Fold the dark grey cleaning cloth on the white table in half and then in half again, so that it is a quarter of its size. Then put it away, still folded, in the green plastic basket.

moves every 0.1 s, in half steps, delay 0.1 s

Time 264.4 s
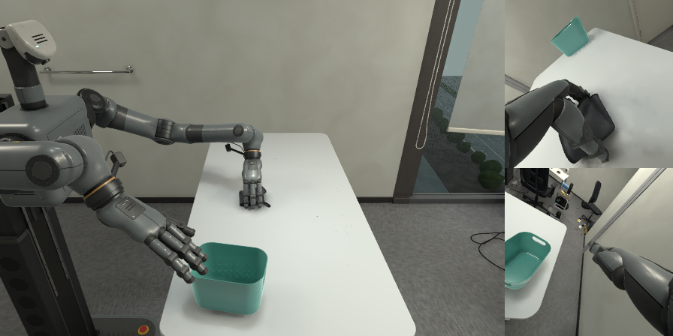C528 R453609372500600500594500465027t558603574i533640600m506653601r478644597e343556366 L496671522500600499494501600096t517513622i529394624m506392624r482393621e413628570

Ri500499500
Ri500503496
Lm500501501
hold
hold
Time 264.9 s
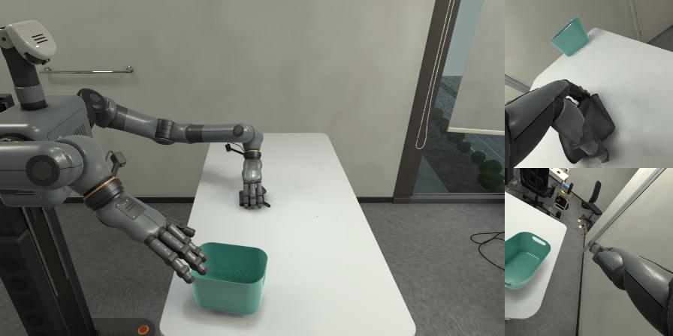C528 R453609372500600500594500465027t558603574i533640600m506653601r478644597e343556366 L496671522500600499494501600096t517513622i529394624m506393625r482393621e413628570

Ri500499500
Ri500503496
Lm500501500
hold
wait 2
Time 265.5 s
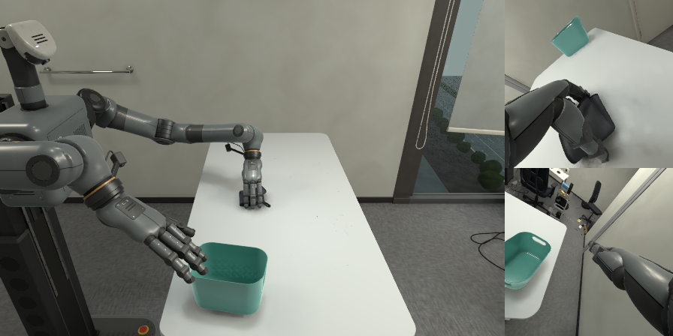C528 R453609372500600500594500465027t558603574i533639601m506653601r478644597e343556366 L496671522500600499494501600096t517513622i529394624m506393624r482393621e413628570

Ri500499500
Ri500503496 Lm500502500
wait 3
Ri500499500
Lm500501501
hold
Ri501505494
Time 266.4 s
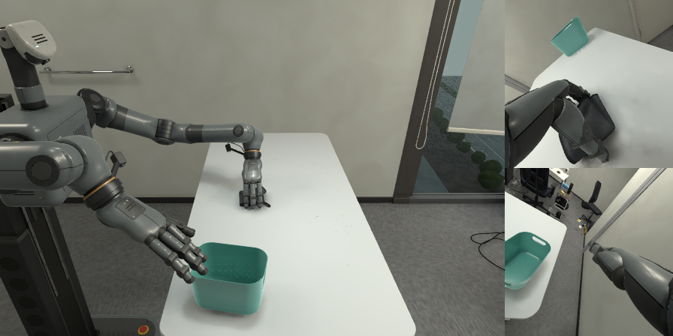C528 R453609372500600500594500465026t558603574i533637604m506653601r478644597e343556366 L496671522500600499494501600096t517513622i529394624m506393625r482393621e413628570

hold
Lm500502501
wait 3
Ri500499500
Ri500503496 Lm500501500
hold
hold
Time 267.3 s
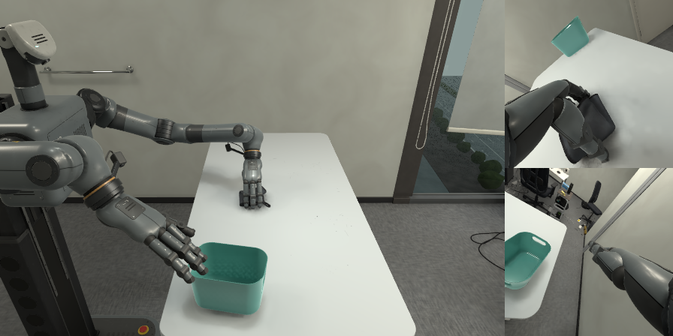C528 R453609372500600500594500465027t558603574i533640600m506653601r478644597e343556366 L496671522500600499494501600096t517513622i529394624m506393625r482393621e413628570

hold
Ri500499500
Ri500503496
hold
Lt500488502i499505501m500506500r500506500
L500506500t500482502i499511501m500511500r501511500
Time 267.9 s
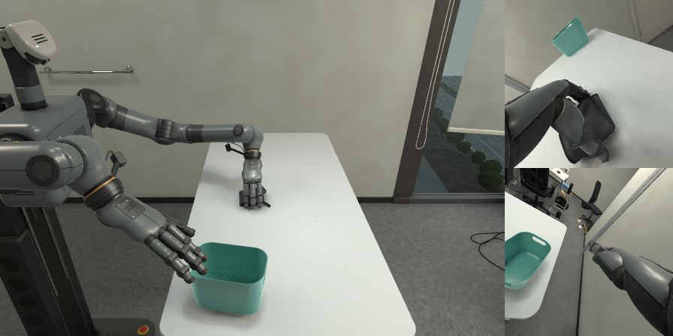C528 R453609372500600500594500465027t558603574i533640600m506653601r478644597e343556366 L496671522500600499494501600096t517511622i529396624m506393625r482394621e413628570

Lt500483501i499512501m500512500r501511500
Ri500499500 Lt500488500i499512500m500513500r501511500
Ri500503496 Lt501487500i499512500m500513500r501511500
R503500501 Lt501484500i499511500m500513500r501511500
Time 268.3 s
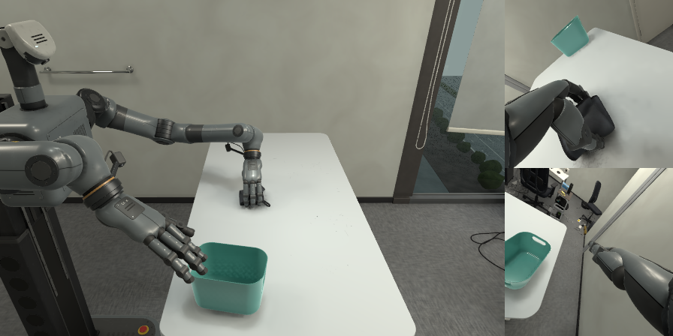C528 R453609372500600500594500465027t558603574i533638602m506653601r478644597e343556366 L496671522500600500494500600070t516496623i527411625m506407624r484409621e413627570

Lt500483500i499512500m500512500r501511500
Lt500486500i499512500m500512500r501511500
Ri500499500 Li499510500m500512500r501511500
Lt501497500i500505500m500506500r500505500
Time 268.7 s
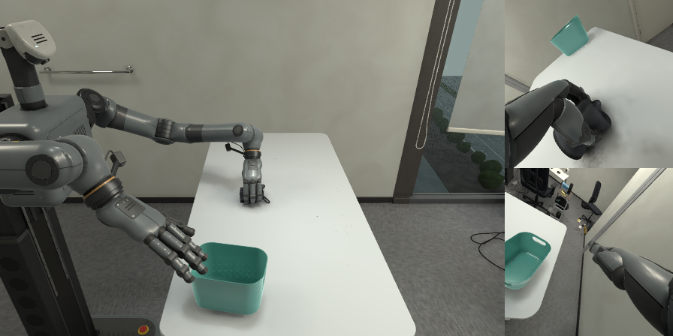C528 R453609372500600500594500465027t558603574i533640601m506653601r478644597e343556366 L496670522500600500494500600044t516484624i526424625m506422624r485423621e413627570

Lt501497500i500504500m500505500r500504500
Ri501505494 Lt501497500m500503500
Lt501496500
Lt501499500m500499500r500502500
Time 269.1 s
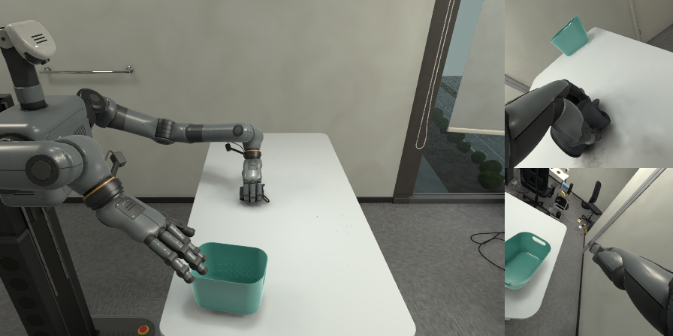C528 R453609372500600500594500465027t558603574i533639601m506653601r478644597e343556366 L496670522500600500494500600040t516484624i526427625m506427624r485427621e413627570

Lt501487498i499508498m500503499r501506500
Lt502477495i499514497m500506499
Lt502474494i499514497m500507499
Ri500499500 Lt502484496i499508498m500505499r500504500
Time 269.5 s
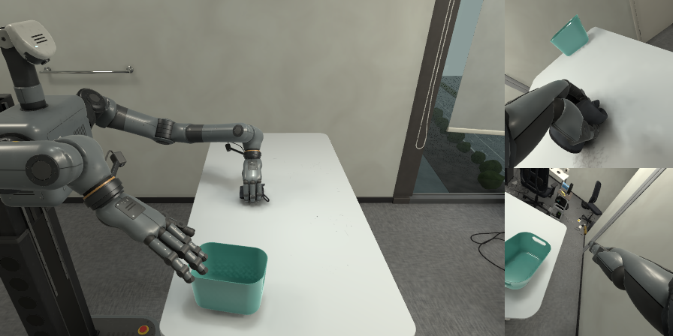C528 R453609372500600500594500465027t558603574i533640600m506653601r478644597e343556365 L496671522500600500494500600014t518466620i525438623m506432623r486432621e413627570

Ri500503496 Lt500497500i500503500m500504500r500505500
L501504502500500500500t500504502i500500501m500502501r500506500
Lt500505502i500499501
Lt500505502i500499501m500501501r500504499
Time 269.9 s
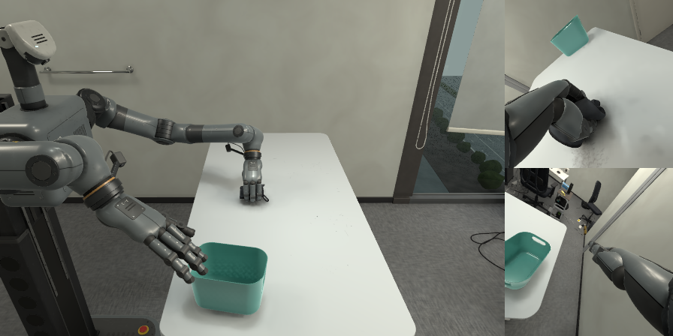C528 R453609372500600500594500465027t558603574i533640600m506653601r478644597e343556365 L496671522500600500494500600012t518466621i525440623m506435623r486438621e413627570

Ri500499500 Lt500504502
Ri500503496 Lt499505502i500499501
Lr500502500
Lr500502500
L499506503
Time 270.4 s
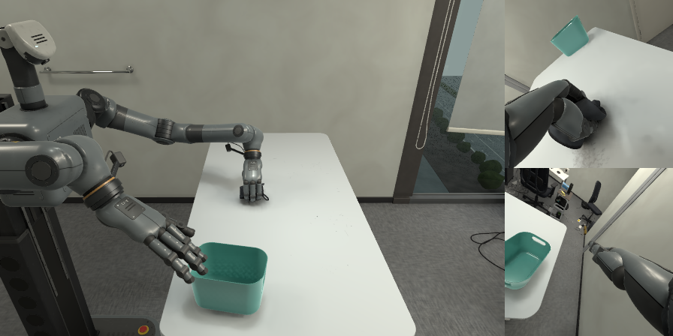C528 R453609372500600500594500465027t558603574i533640600m506653601r478644597e343556365 L496671522500600500494500600013t518467622i525439624m506436624r486442621e413627570

L499504503t499505501i500497501m500498501r500497500
Ri500499500 L501500502t499507501i501494501m500496501r499491500
Ri500503496 L501496502i501493500m500496500r499491500
L500488500t500506501i501494500m500496500r499493500
L500476500m500498500
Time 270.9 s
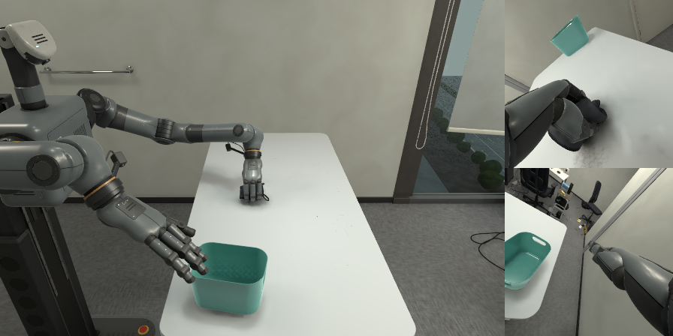C528 R454609372500600500594500465027t558603574i533639601m506653601r478644597e343556365 L496670522500600500494500600024t517474623i525433624m506432625r486433621e413627570

L500460500t500501500i500499500
Ri500499500 L500446500
L500450500
Ri500503496 L500474500
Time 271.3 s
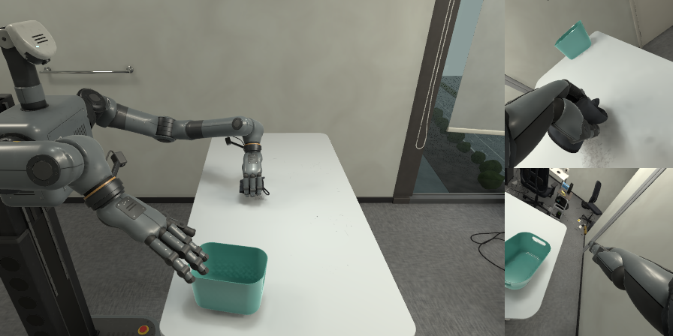C528 R454609372500600500594500465027t558603574i533638602m506653601r478644597e343556366 L496661522500600500494500600028t517476624i526431624m506431625r485431621e414624572

L500494500
hold
hold
hold
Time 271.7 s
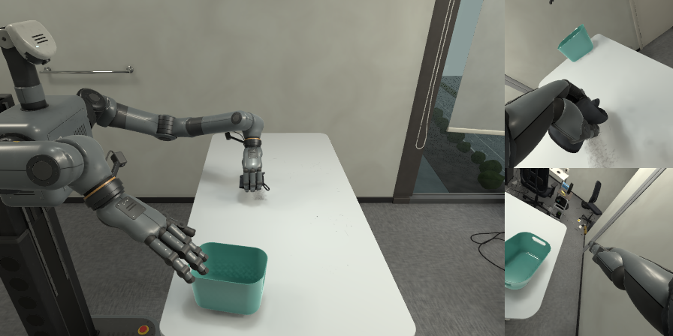C528 R454609372500600500594500465027t558603574i533640600m506653601r478644597e343556366 L496659522500600500494500600028t517476624i526431624m506431625r485431621e414624572

L497478484500494500500
L493456463500488500500
L492438442498482501500
L491432425498476501500
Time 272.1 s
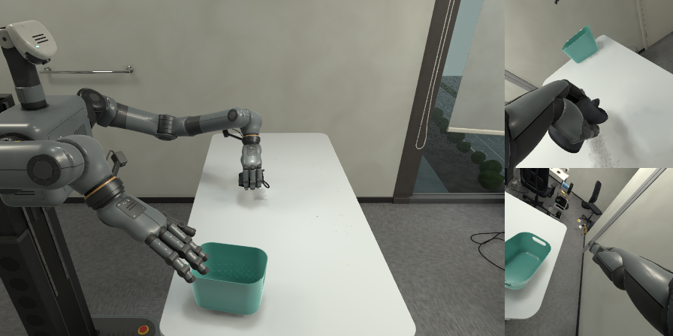C528 R454609372500600500594500465027t558603574i533640600m506653601r478644597e343556366 L495651515500600499486500599028t517476624i526431624m506431625r485431621e415623571

L488438415497472499500
L486448407497468499500
Ri500499500 L487454404497466499500
Ri500503496 L487456404497468499500
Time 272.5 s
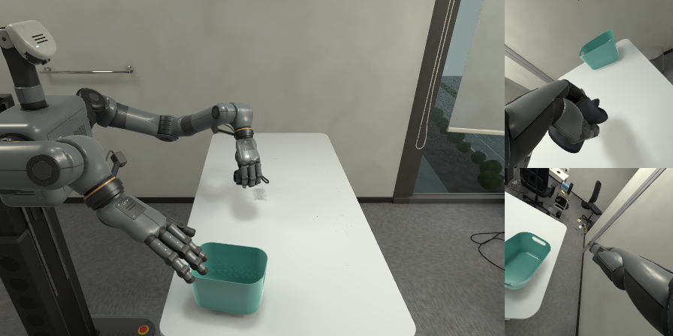C528 R454609372500600500594500465027t558603574i533639601m506653601r478644597e343556365 L492639495501600498463502593028t517476624i526431624m506431625r485431621e417623566

L488458401497468499500
L487464398497466499500
L486470396497466499500
L486476396499464498500
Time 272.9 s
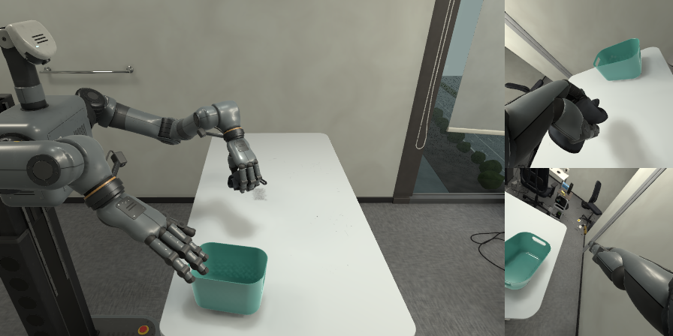C528 R454609372500600500594500465027t558603574i533640600m506653601r478644597e343556365 L490631472502600497441504581028t517476624i526431624m506431625r485431621e422622555

L486486396499464498500
Ri500499500 L485494394497464499500
Ri500503496 L484498392496464497500
L484502392498464496500e513472421
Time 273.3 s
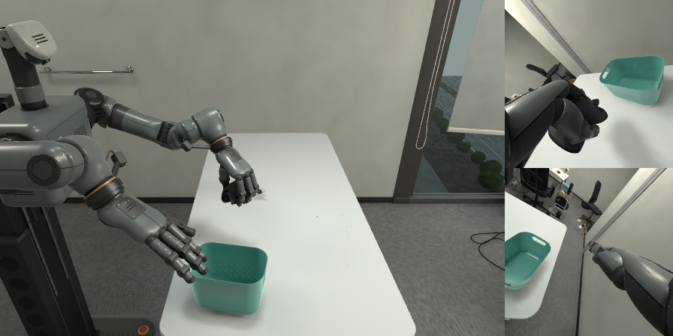C528 R454609372500600500594500465026t558603574i533638602m506653601r478644597e343556365 L487629449504600496421505561028t517476624i526431624m506431625r485431621e426620538

L482504393499464498500e518444427
L485504394499464498500e511440417
L486506396498464496500e495456401
Ri500499500 L486506396498466496500e483454391
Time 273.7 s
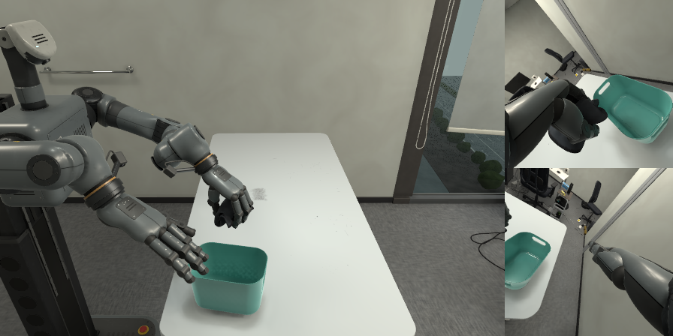C528 R454609372500600500594500465027t558603574i533640600m506653601r478644597e343556366 L484630426507600497408507538028t517476624i526431624m506431625r485431621e428609519

Ri500503496 L486506407499468498500e479440395
L489504426499474498500e475442415
L494500459499484498500e480464450
Le493488486
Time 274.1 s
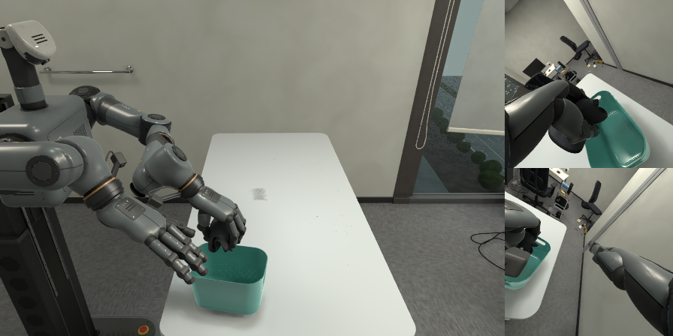C528 R453609371500600500594500465027t558603574i533640600m506653601r478644597e343556365 L481630409509600499402509520028t517476624i526431624m506431625r485431621e422598501

Ri500499500 L502500504
Ri500503496
hold
hold
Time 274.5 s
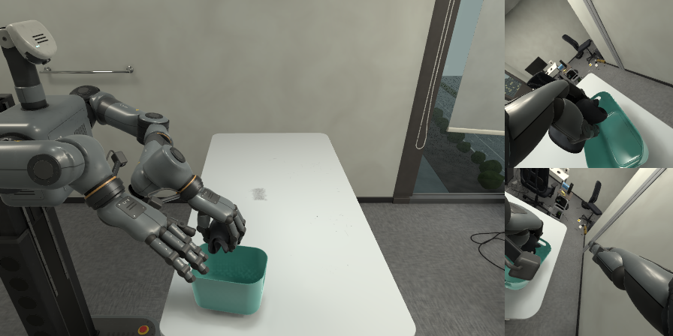C528 R454609372500600500594500465027t558603574i533639601m506653601r478644597e343556365 L482631410509600498402509519028t517476624i526431624m506431625r485431621e422598501

L500520496e500498500
L500544496498498501500e501498502
Ri500499500 L502564499e502504499
L504578500e500504500
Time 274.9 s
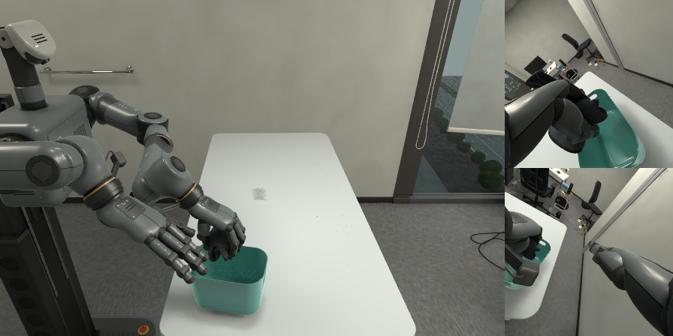C528 R453609372500600500594500465027t558603574i533640600m506653601r478644597e343556366 L482639409508600498402509518028t517476624i526431624m506431625r485431621e423598501

Ri500503496 L502584499e499502494
L501582497e494506487
L502582499e490508485
L502578499
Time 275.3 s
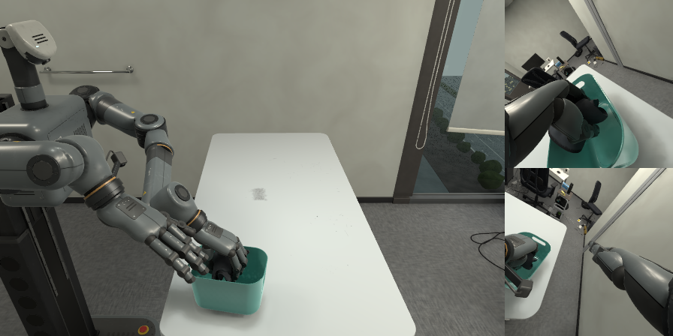C528 R454609372500600500594500465027t558603574i533640601m506653601r478644597e343555366 L483658409508600498402508518028t517476624i526431624m506431625r485431621e421599499

L502558499
Ri500499500 L500538500
Ri500503496 L501518502e494520496
hold
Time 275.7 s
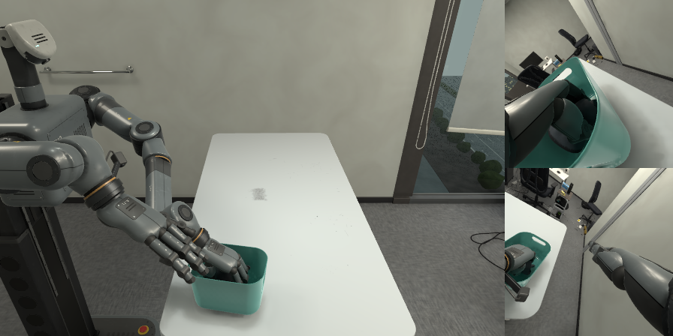C528 R454609372500600500594500465026t558603574i533638602m506653601r478644597e343555365 L483667409508600498402509518028t517476624i526431624m506431625r485431621e418604497

hold
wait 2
Ri500499500
Ri500503496 L498498501
hold
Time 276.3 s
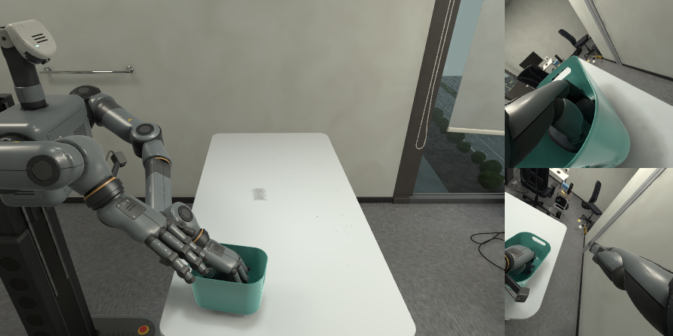C528 R454609372500600500594500465027t558603574i533638602m506653601r478644597e343555365 L483667409508600498402509518028t517476624i526431624m506431625r485431621e418605497

hold
hold
Lt500506500i501494500m500494500r499494500
Ri500499500 Lt500511500i501489500m500489500r499488500
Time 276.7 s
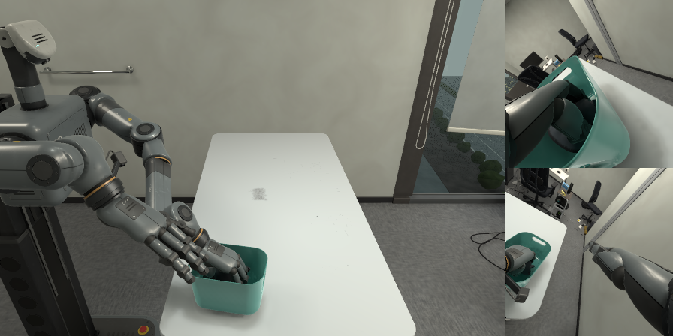C528 R454609372500600500594500465027t558603574i533640600m506653601r478644597e343555365 L483667409508600498402509518030t517477624i526430624m506430625r485430621e419605497

Ri500503496 Lt500516500i501484500m500484500r499484500
Lt500517500i502483500m500483500r498483500
Lt500518500i502483500m500482500r498483500
Lt500516500i501485500m500484500r499484500
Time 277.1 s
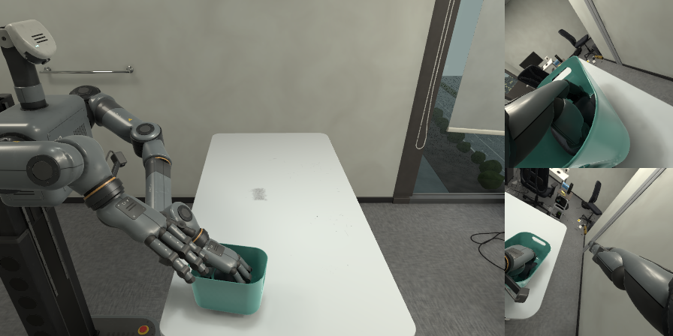C528 R454609372500600500594500465027t558603574i533640600m506653601r478644597e343555365 L483667409508600498402509518070t517496624i528409625m506409625r483409621e419605497

Ri500499500 Lr499490500
hold
Ri500503496 Li500499500
hold
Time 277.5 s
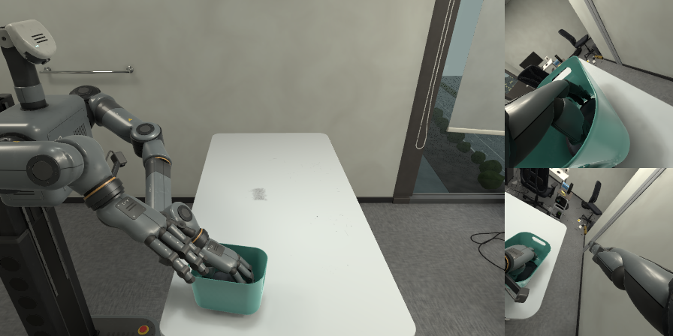C528 R454609372500600500594500465026t558603574i533637603m506653601r478644597e343555365 L483667409508600498402509518091t516507624i528400625m506399625r483400621e419605497

hold
hold
L500494500
L500486500
L498478501e511476504
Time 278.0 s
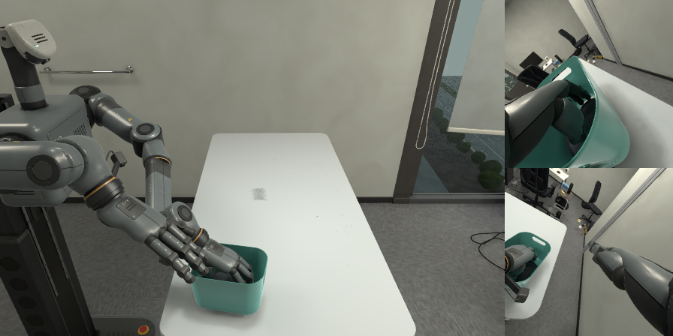C528 R454609372500600500594500465027t558603574i533640600m506653601r478644597e343555365 L483666409508600498402509518091t516507624i528400625m506399625r483400621e419604497

L498472501e512462503
L499476503e510468502
L501488502
L501498502
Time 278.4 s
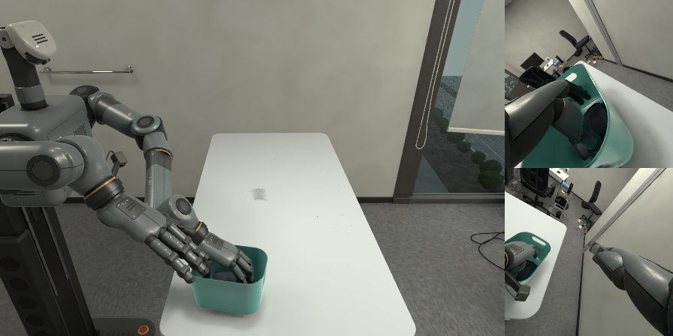C528 R454609372500600500594500465027t558603574i533640600m506653601r478644597e343556366 L483661409508600498402509518091t516507624i528400625m506399625r483400621e421598498

Ri500499500
Ri500503496
L498484501e504484500
L498460501e509460500
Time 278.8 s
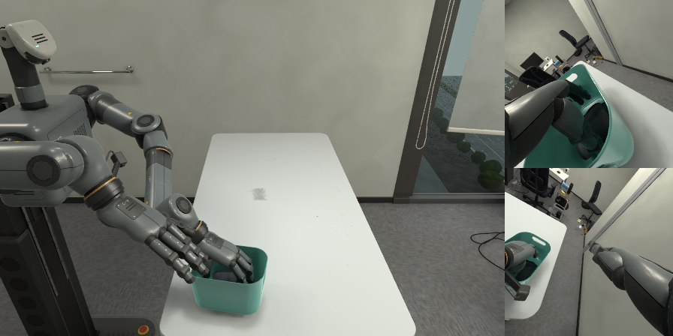C528 R454609372500600500594500465027t558603574i533639602m506653601r478644597e343555366 L483661409508600498402508518091t516507624i528400625m506399625r483400621e421597498

L498432501502498499500e507450505
Re500502500 L496410502e507436505
L494402512e510422517
Ri500499500 L491402527501500502500e516428534
